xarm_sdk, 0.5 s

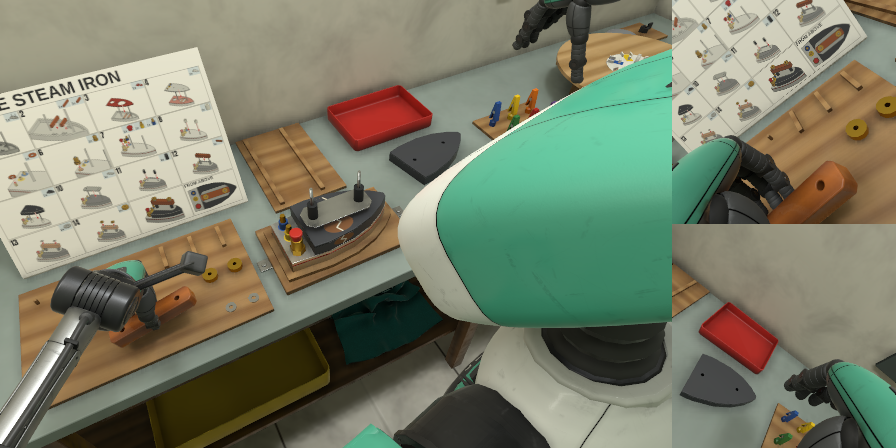R 381 -415 303, 0 0 -100, 98 -20 0, 96, tips 15 -12 123, 21 106 124, 4 106 125, -13 107 122, -28 104 102. L 526 246 69, 0 0 -100, -98 19 0, 22, tips 15 -27 124, 21 -64 125, 4 -65 125, -12 -63 121, -27 -59 109. Base. Camera 73 240 655, 53 -40 -75, -63 -78 -2
right.set_servo_cartesian([381.2, -415.4, 303.3, 179.9, 0.1, 78.2])
right.set_gripper_position(850)
right.move_thumb(14.9, -12.0, 123.1)
right.move_index(21.1, 105.7, 124.2)
right.move_middle(3.9, 106.3, 125.3)
right.move_ring(-12.5, 106.7, 121.6)
right.move_little(-28.1, 104.4, 102.2)
left.set_servo_cartesian([526.4, 246.2, 68.8, -179.9, -0.1, -100.9])
left.set_gripper_position(197)
left.move_thumb(14.9, -27.5, 124.1)
left.move_index(20.6, -64.4, 125.5)
left.move_middle(4.2, -65.1, 125.4)
left.move_ring(-12.5, -63.3, 120.8)
left.move_little(-27.5, -59.0, 109.2)
base.move(0.0, 0.0, 0.0)

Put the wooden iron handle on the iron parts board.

right.set_servo_cartesian([381.4, -415.8, 303.0, 180.0, 0.1, 78.2])
left.set_servo_cartesian([526.4, 248.8, 29.5, -179.9, 0.0, -100.8])
left.set_gripper_position(66)
left.move_thumb(16.8, -55.3, 114.1)
left.move_index(20.0, -47.3, 119.5)
left.move_middle(4.8, -57.7, 122.8)
left.move_ring(-12.2, -61.4, 120.1)
left.move_little(-27.6, -59.8, 109.2)
